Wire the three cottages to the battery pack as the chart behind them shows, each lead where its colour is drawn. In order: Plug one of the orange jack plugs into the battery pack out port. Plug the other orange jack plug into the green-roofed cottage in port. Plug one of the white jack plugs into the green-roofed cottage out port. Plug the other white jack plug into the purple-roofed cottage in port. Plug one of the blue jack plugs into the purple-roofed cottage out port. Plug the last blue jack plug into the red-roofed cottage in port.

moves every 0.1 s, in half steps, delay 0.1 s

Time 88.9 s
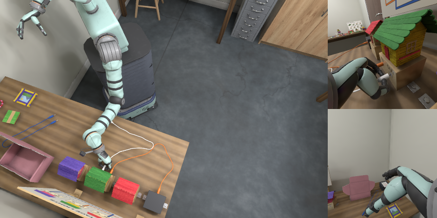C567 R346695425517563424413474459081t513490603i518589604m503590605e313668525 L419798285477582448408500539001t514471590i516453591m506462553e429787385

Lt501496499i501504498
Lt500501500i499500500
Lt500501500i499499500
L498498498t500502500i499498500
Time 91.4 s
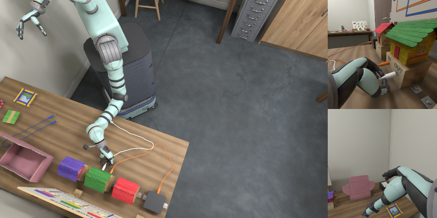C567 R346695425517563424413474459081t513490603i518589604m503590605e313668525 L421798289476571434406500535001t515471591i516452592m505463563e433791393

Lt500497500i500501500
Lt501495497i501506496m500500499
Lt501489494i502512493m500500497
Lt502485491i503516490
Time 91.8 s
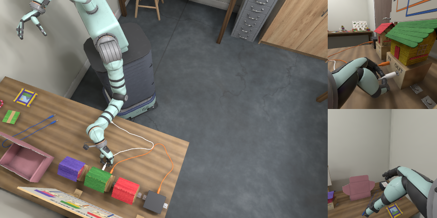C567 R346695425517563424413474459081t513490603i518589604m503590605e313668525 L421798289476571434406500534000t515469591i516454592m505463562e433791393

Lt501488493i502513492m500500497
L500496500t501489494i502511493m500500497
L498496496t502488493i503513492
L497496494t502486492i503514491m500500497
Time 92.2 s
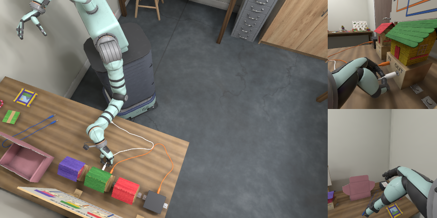C567 R346695425517563424413474459081t513490603i518589604m503590605e313668525 L421798289476571434406500534000t515469591i516455592m505463558e433791393

L495496491i503514490
L495498489m500500498
L495498487m500500498
L494498487
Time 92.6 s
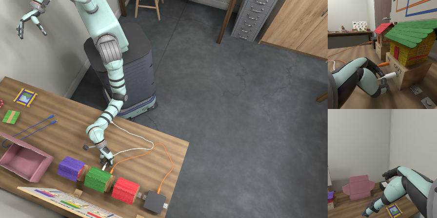C567 R346695425517562424413474459081t513490603i518589604m503590605e313668525 L421797289476571434406500534000t514469590i516455592m505463556e433791392

L492498485m500500498
L494498485
L494498487
L495498491
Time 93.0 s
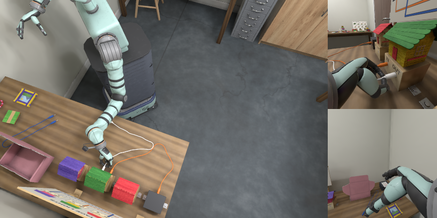C567 R346695426517562424413474459081t513490603i518589604m503590605e313668525 L420797288476571434406500534000t514469590i516455591m505463554e432790391

L497498496
L498500498
L500500500
L500498500
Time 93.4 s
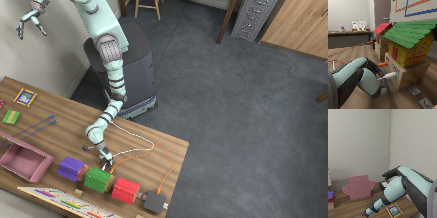C567 R346695425517563424413474459081t513490603i518589604m503590605e313668525 L420797288476571434406500534000t515469590i516455591m505463553e432791391

Le505498495
hold
hold
Li503514491m500499499
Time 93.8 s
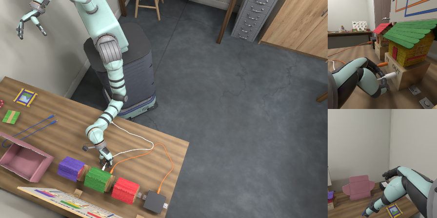C567 R346695425517563424413474459081t513490603i518589604m503590605e313668525 L420797288476571434406500534000t515469590i516455591m505463553e433791391

Lt501491495i502507495m500500501
Lt500503499i500495499m500501506
Lt499511500i498487500m500500505
Lt498512500i495485500m500501507
Lt499510501i496488501m500500506
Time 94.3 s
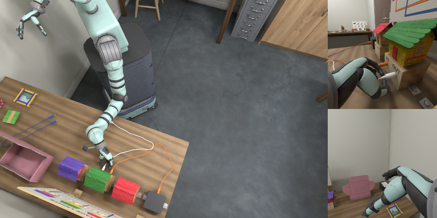C567 R346695425517563424413474459081t513490603i518589604m503590605e313668525 L420798287476571434406500534007t515475590i516447591m505463558e433791391

Lt500504500i499495500m500500506
Li500499500m500499505
hold
Lm500499502
L502496502
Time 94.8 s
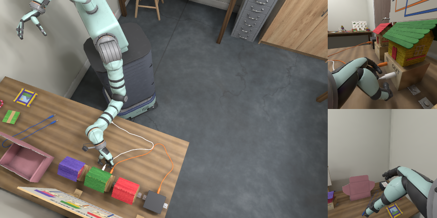C567 R346695425517563424413474459081t513490603i518589604m503590605e313668525 L420797288476571434406500534017t514481590i514440591m505464564e433790391

L503488510m500499500
L508476519
L512462532m500500499
L515448544m500500498
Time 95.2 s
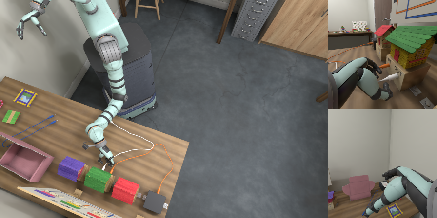C567 R346695425517563424413474459081t513490603i518589604m503590605e313668525 L421794290476571434406500535017t514481590i514440591m505463564e433791393

L518444555500510502500e511510526
L517448557502520502500e529510528
L514462548502528502500
L510478537502534502500
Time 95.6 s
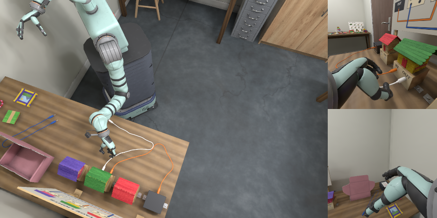C567 R346695425517563424413474459081t513490603i518589604m503590605e313668525 L424784302468571438410499544017t514481590i514440591m505463563e435793398

L506490533502536502500
L504496531502538502500
L506500533502538504500
L506504533502536504500e571488531
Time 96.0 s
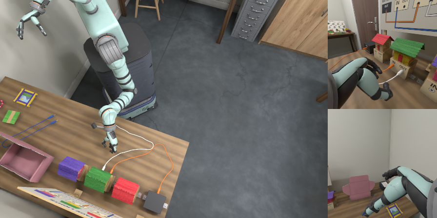C567 R346695425517563424413474459081t513490603i518589604m503590605e313668525 L425782309451571450426497567017t514481590i514440591m505463562e446794404

L506506533502536504500
L506506533503538504500
L506506533502538504500
L506508533502536504500
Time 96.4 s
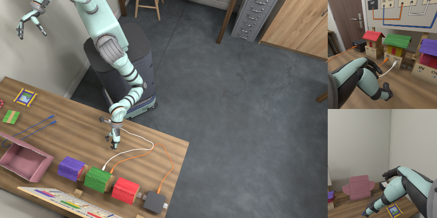C567 R346695425517563424413474459081t513490603i518589604m503590605e313668525 L426784316438571466447494585017t514481590i514440591m505463562e461790411

L506508533502536504500
L504508533502538504500
L506510533502538504500
L506510533502536504500
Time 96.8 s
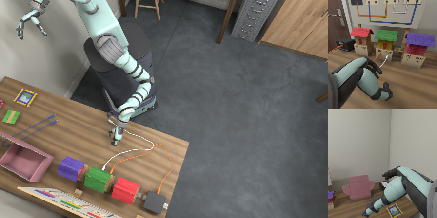C567 R346695425517563424413474459081t513490603i518589604m503590605e313668525 L426787324429569486473492596017t514481590i514440591m505463562e474785417

L504510533502536504500e533476508
L504510531502536502500e528478503
L504510531502536502500e526478501
L504510533503536504500e522480499
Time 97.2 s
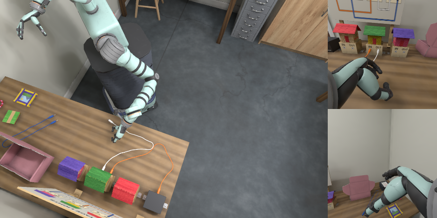C567 R346695425517563424413474459081t513490603i518589604m503590605e313668525 L427790332427568506500491600017t514481590i514440591m505463562e482779419

L504510533503536504500
L502510532502538504500
L502508532502538504500
L502508532502536502500
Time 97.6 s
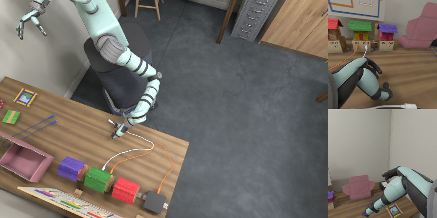C567 R346695425517563424413474459081t513490603i518589604m503590605e313668525 L427793339430566528529490595017t514481590i514440591m505463562e486775418

L502508531502532502500
L503508527502528502500
L502504518500520502500
L501500512500512500500
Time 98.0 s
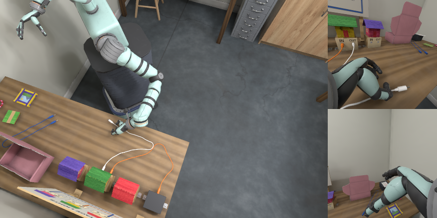C567 R346695425517563424413474459081t513490603i518589604m503590605e313668525 L428795345437564544550490586017t514481590i514440591m505463562e489772416

L499498508500506500500
L499498506500504500500
hold
L502496502
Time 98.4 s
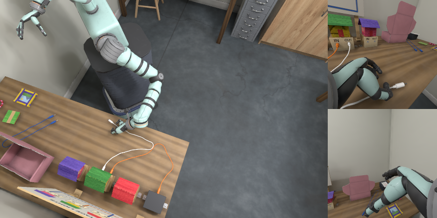C567 R346695425517563424413474459081t513490603i518589604m503590605e313668525 L428796347440564547554490583017t514481590i514440591m505463562e489772415

hold
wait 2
L493500509e491510505
L486506516500502500500
L475514523500506500500
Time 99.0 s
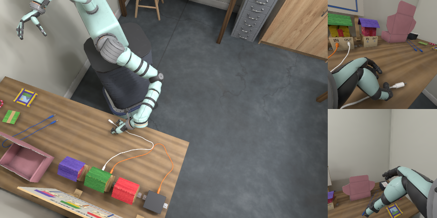C567 R346695425517563424413474459081t513490603i518589604m503590605e313668525 L427796347439564547554490583017t514481590i514440591m505463562e488773415

L468520530500506500500
L470520529500504500500
L477518521500504500500
L484516514
